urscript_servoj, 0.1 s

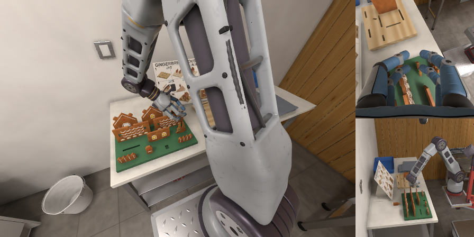R joints -18 26 116 -37 73 -121, 692 -20 148, -22 -67 -70, -95 32 0, 20, tips 18 -18 146, 18 18 147, -18 18 147, -18 -18 147. Torso joints 406. Base. Camera 290 159 531, 67 -27 -69, -38 -93 0
servoj([-0.3110, 0.4614, 2.0194, -0.6463, 1.2655, -2.1128])
rq_move(214)
set_thumb([0.018, -0.018, 0.146])
set_index([0.018, 0.018, 0.147])
set_middle([-0.018, 0.018, 0.147])
set_ring([-0.018, -0.018, 0.147])
set_torso([0.406])
set_base([0.000, 0.000, 0.0000])

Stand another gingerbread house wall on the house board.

servoj([-0.4513, 0.4631, 2.0405, -0.6458, 1.2385, -2.1109])
rq_move(213)
